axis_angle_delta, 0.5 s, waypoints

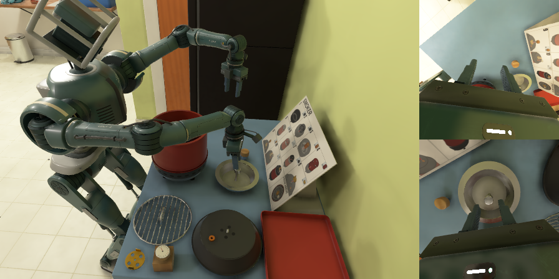R 604 9 107, 15 -1 -99, 0 -100 1, 40. L 524 302 250, -1 0 -100, 84 -54 -1, 54. Base. Camera 660 -734 803, -17 76 -62, 97 24 2

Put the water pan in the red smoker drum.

right position: 0.7 0.1 -4.6
left position: 0.0 -0.1 0.0
base: 0.0 0.0 0.0
